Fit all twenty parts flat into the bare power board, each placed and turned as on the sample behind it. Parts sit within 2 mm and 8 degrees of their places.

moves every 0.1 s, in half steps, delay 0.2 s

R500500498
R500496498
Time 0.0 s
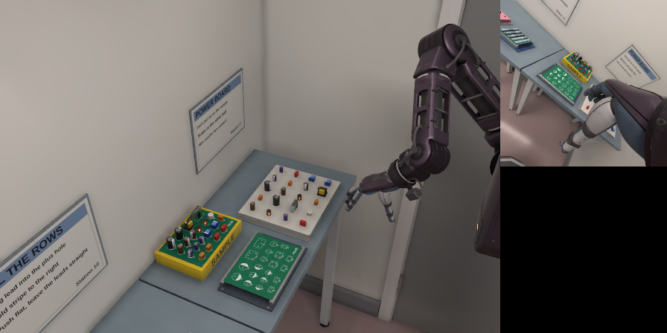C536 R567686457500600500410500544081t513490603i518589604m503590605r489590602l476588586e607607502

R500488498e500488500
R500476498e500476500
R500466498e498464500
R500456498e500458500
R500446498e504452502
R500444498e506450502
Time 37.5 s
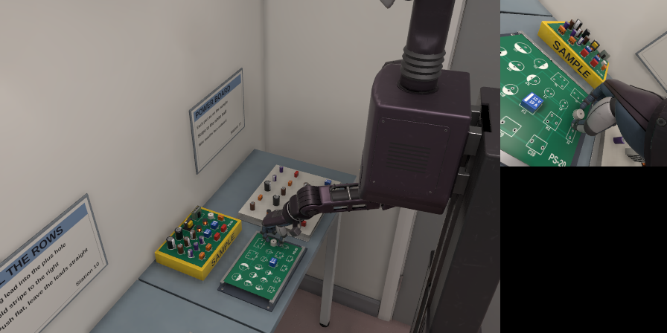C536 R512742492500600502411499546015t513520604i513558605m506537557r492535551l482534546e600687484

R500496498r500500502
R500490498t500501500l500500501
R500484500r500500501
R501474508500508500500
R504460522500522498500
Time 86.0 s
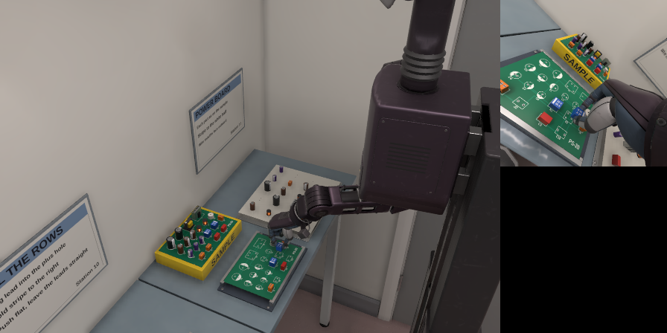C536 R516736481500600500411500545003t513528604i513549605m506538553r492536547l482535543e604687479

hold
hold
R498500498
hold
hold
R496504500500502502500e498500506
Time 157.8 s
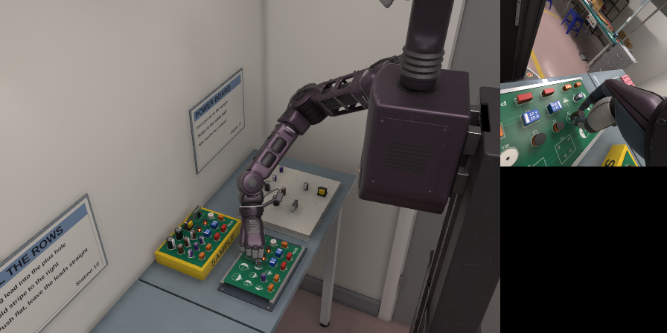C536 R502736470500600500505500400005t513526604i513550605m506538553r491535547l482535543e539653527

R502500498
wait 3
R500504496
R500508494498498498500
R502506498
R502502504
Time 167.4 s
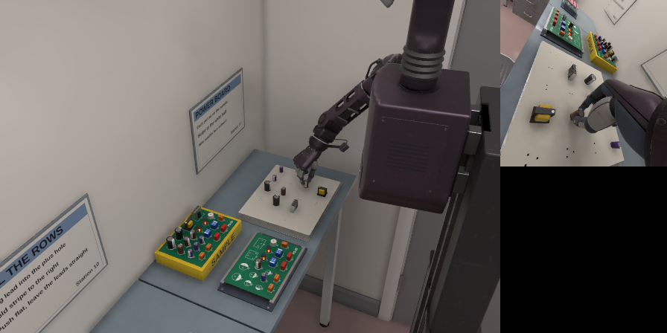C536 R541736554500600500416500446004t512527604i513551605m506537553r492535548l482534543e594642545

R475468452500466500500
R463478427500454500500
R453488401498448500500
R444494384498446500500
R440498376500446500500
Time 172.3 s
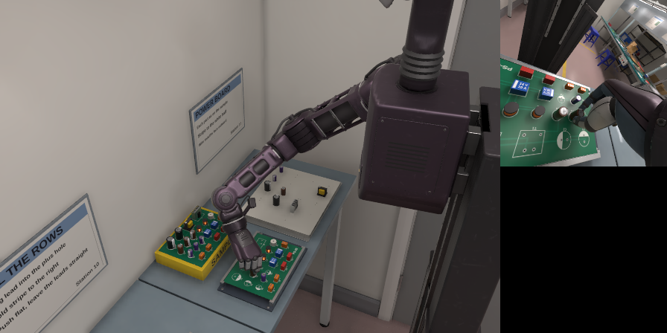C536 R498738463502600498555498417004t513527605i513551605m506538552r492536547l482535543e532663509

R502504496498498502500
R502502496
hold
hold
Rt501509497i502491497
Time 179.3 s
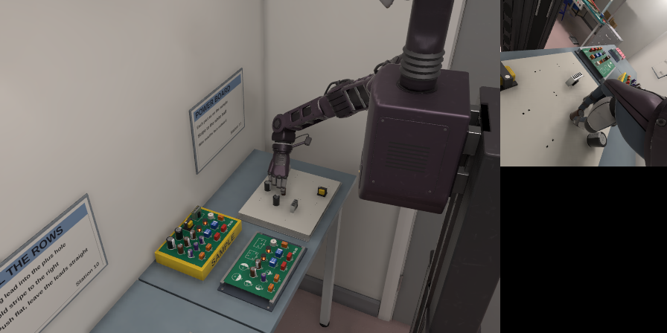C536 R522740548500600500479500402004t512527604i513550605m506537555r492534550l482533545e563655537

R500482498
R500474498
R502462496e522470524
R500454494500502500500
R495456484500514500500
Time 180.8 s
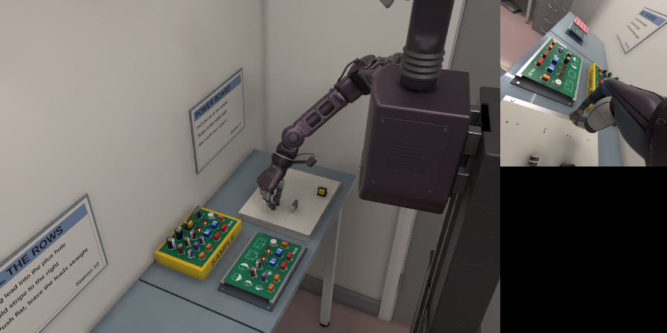C536 R512727514501600501427501432004t514527604i513551605m506538553r492536547l482535543e578642546

R472500410500540500500e517584453
R469500400502546500500
R464500385502552502500
R459498375502556502500
R459498375502558502500
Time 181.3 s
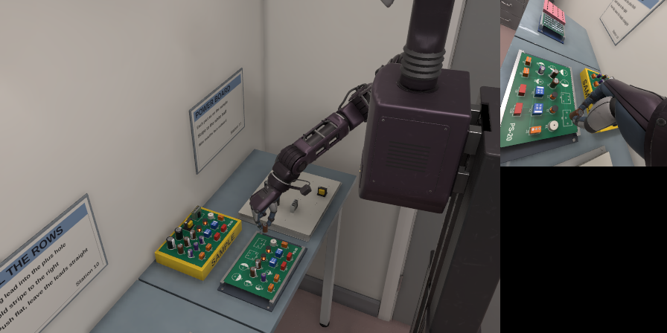C536 R505727490501600500408501460004t514527604i513551605m506538553r492536547l482535543e578659537

R462502383502558500500
R467508393502554500500e469572366
R476516418502546500500t500512497
R484524445502538500500
R492530471500522500500
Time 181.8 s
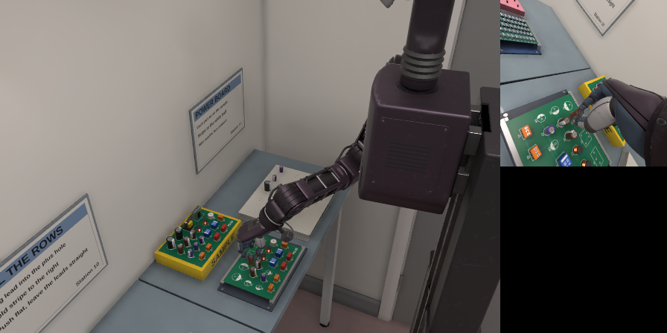C536 R496728461500600500400500507004t514527604i513551605m506538553r492536547l482535543e573683506

R497534488500508500500
R500528498
R500520498
R500512498
hold
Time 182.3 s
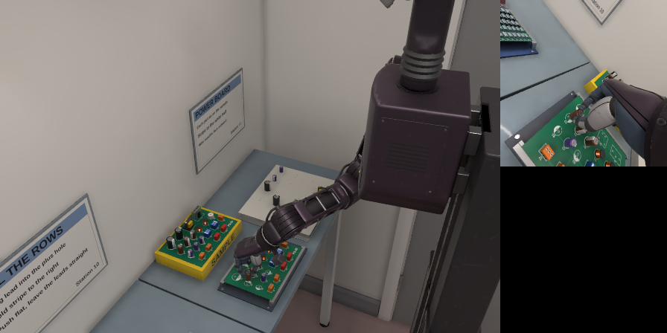C536 R495735456500600500402500521004t513527605i513551606m506538553r492536547l482535543e572688493

hold
R500502500
hold
hold
hold
hold
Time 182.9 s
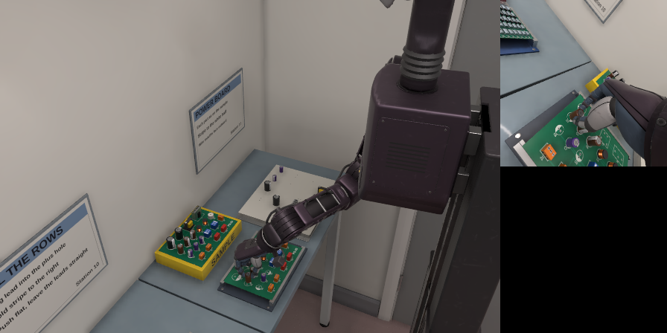C536 R495736456500600500402500521004t513527605i513551606m506538553r492536547l482535543e572688493

hold
R498500498
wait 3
R500502498502506502500
R498502500502512504500t502512496
R498506500
R496506498
R500506498500502500500
R504502496
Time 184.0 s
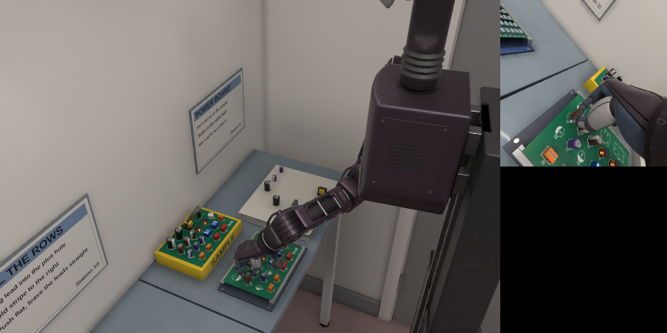C536 R494737457498600501403498526004t513527605i513551606m506538553r492536547l482535543e572688491

R504502498
R500502502
R496502504
R494502500
hold
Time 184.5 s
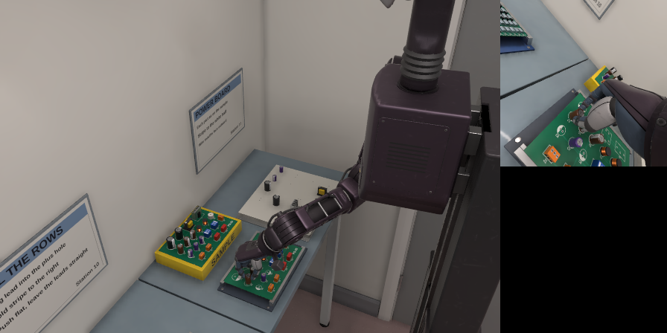C536 R495737457498600501404498527004t513527604i513551606m506538553r492536547l482535543e573688491

R498502496
R502502496
R504502498
R502504500
R498504500
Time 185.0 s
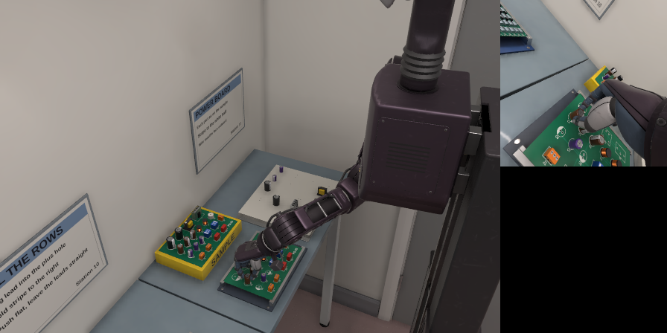C536 R495737456498600501404498527004t513527604i513551606m506538553r492536547l482535543e573688490

hold
hold
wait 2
R500500498502498502500
R502496498
R502496498502498502500
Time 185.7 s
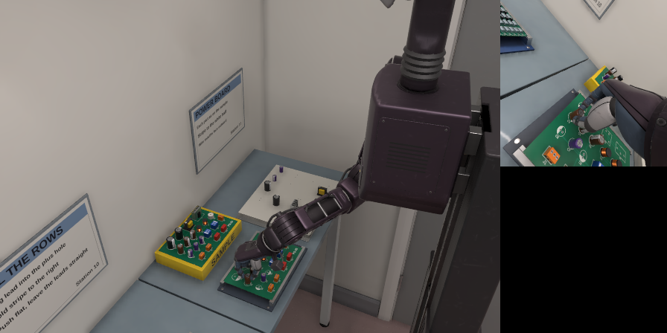C536 R495738456498600501404498527004t513527604i513551606m506538553r492536547l482535543e573688490

R500496500
hold
hold
hold
hold
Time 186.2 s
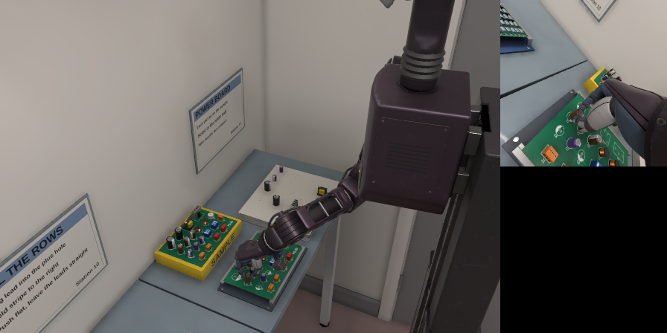C536 R495737457497600502403497525004t513527604i513551606m506538553r492536547l482535543e573688491

hold
R496502498
R494504498
R498504496
R504502496
R504502498
R500502502
R496502502
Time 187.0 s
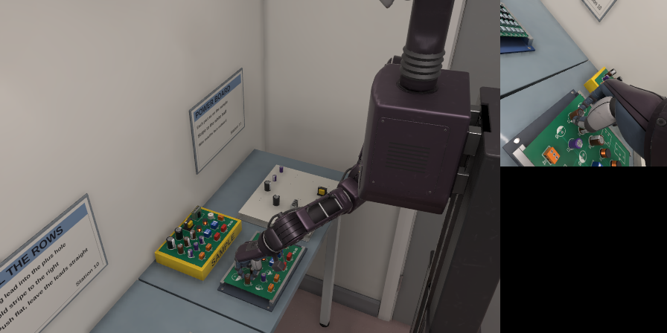C536 R495737456497600502403497525004t513527604i513551606m506538553r492536547l482535543e573688491

R494502502
R496502498
R500502496
hold
R504502498
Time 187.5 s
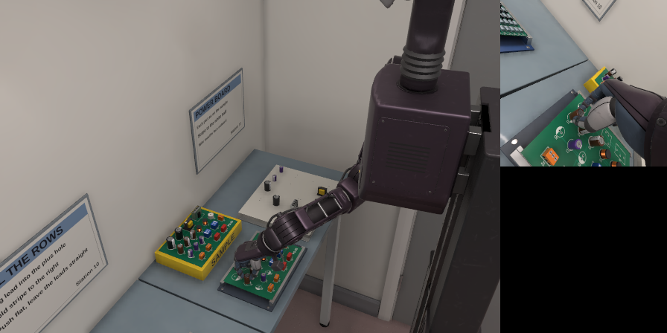C536 R494738457497600502403497525004t513527604i513551606m506538553r492536547l482535543e573688491

Re496498506
R498500500
hold
hold
hold
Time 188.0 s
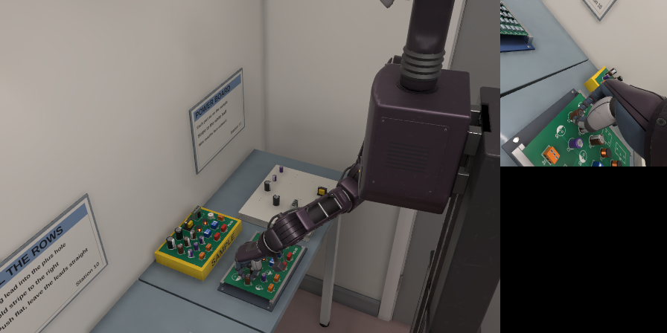C536 R494738457497600502403497525004t513527604i513551606m506538553r492536547l482535543e573688491

R498504498500498496500
R498506500498498494500
hold
hold
hold
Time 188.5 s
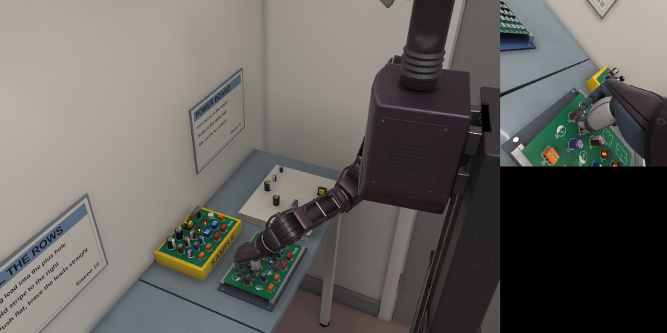C536 R494739457500600501403499525004t513527604i513551606m506538553r492536547l482535543e572688492

R500502498t501506498i501493498
Rt500499500i500499500
Rt500498500i500502500
Rt500496500i500504500
Rt500495500i500506500m500500502r500500501l500500501
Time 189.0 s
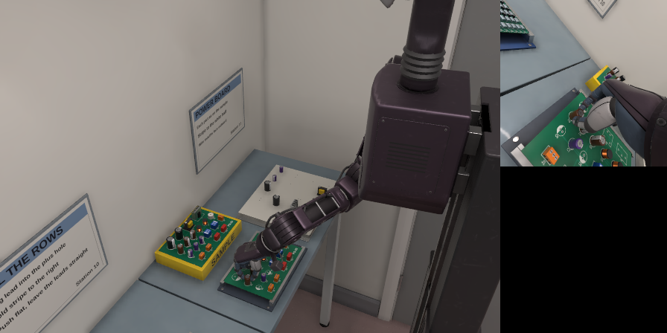C536 R494739457500600501403499525006t513526605i513551606m506538553r492536547l482535543e572688492

Rm500499506r500497503l501497503
Rt499498500i499503500m500498506r500498505l500499503
Rm500499506r500499503l500499505
R500496498m499500504r500500502l500500504
R500494498r500500502
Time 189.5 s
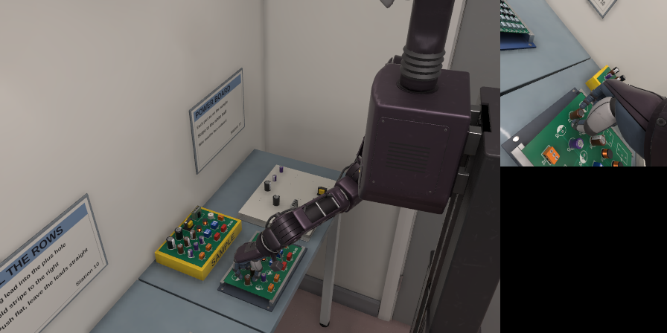C536 R494739457500600501403500525013t513521605i513557606m506536558r492534551l482534545e572688492

R500488498m500500502l501499502
R500484498r500500502l500500501
R502478506500504500500r500500502l500500501
R504474522500514500500m500501501
R509476547500524500500r500500502
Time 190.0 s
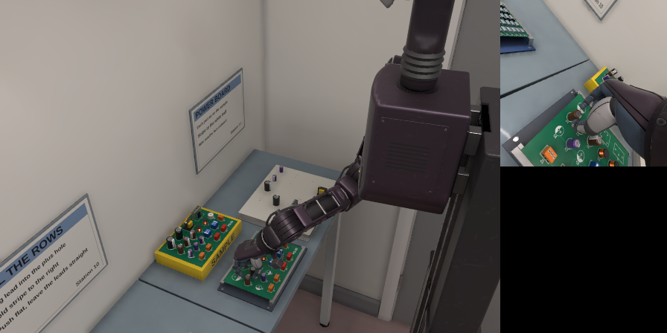C536 R495736457500600501403499525013t512521605i512558606m506536562r492534554l482533550e572688492

R515482577500534500500r500500501e531500512
R521490602500538500500e550504499
R526496620500540498500e556502502
R527500630502540498500
R527500632502540500500
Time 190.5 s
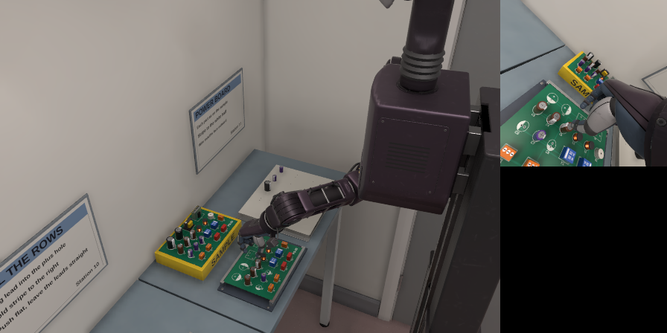C536 R499732478500600500414500551014t512521605i512558606m506537563r492534555l482533550e581688494

R525500632502538500500
R527500632500540500500
R527500632500540500500e515482543
R527500632502540500500e511480543
R525500630502540500500e505482538
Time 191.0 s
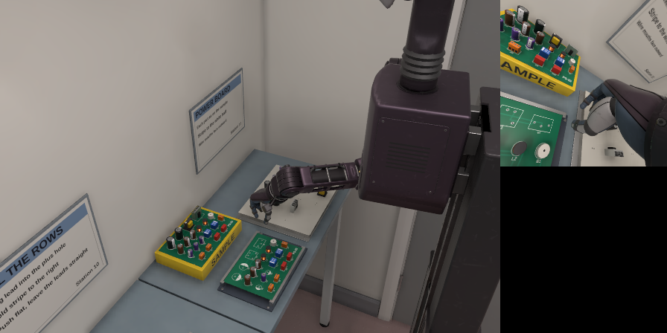C536 R506732511500600499436501577014t512521605i512558606m506537563r492534555l482533550e588685503

R527500630502540500500e500484534
R527500632500540500500e494484534
R527498630500538500500e486482533
R525500624502538500500e478484531
R522504614502540500500e470488526
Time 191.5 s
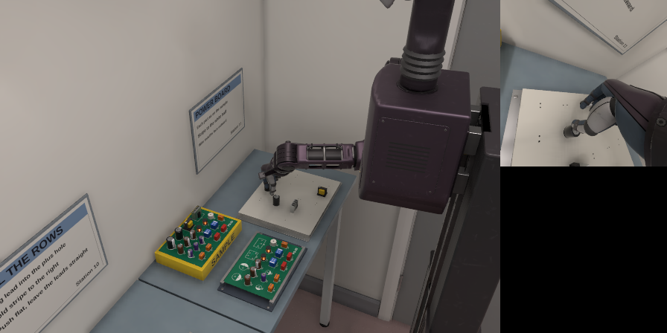C536 R512732545500600499466501594014t512521605i512558606m506537563r492534555l482533550e587680513

R518510591502538500500
R514518565502530500500
R507526537502520498500
R503530514
R500528500
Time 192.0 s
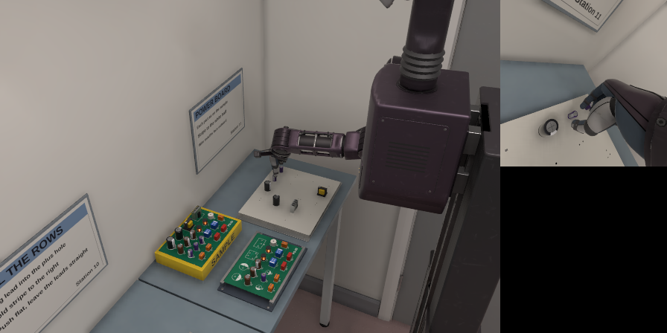C536 R516736566500600500494500600014t512521605i512558606m506537563r492534555l482533550e580678516

R500520496500500500500
R500512496
R500508498
hold
hold
